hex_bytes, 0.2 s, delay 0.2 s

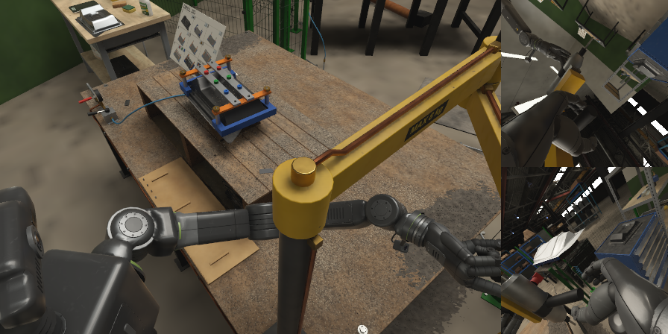R 334 524 -62, 40 29 87, 91 0 -41, 56, tips 15 11 124, 21 82 125, 4 82 125, -12 83 122, -28 85 110. L 421 528 248, 95 -25 -19, 19 0 98, 48, tips 15 -15 125, 24 -78 126, 6 -77 126, -10 -40 66, -22 -39 60. Base. Camera 1090, -4 73 69, 100 5 0

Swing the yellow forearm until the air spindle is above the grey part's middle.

7C083073B800800800691800800800800800800800800800800800800800800800800800800800800800A9C8017DB800800831800800832800800800800800800800800800800
